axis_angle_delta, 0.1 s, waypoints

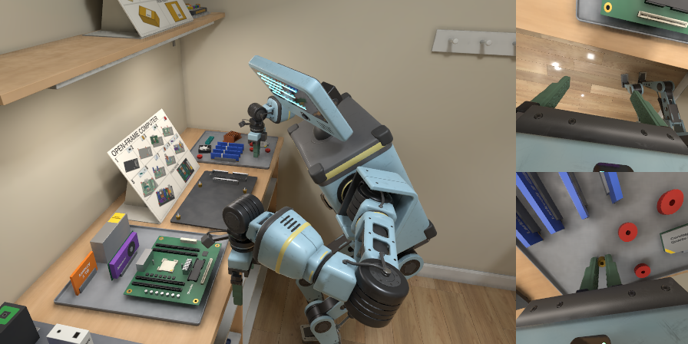R 288 -502 19, 0 0 -100, -47 -88 0, 14. L 430 363 106, -1 0 -100, -34 -94 0, 110. Base. Camera 492 1002 786, -12 -86 -50, -99 13 2

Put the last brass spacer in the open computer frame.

right position: 0.3 0.5 1.7; rotation: 0.99 -0.10 -0.12 0.2; gripper: 0.0
left position: 0.0 0.0 0.0
base: 0.0 0.0 0.0
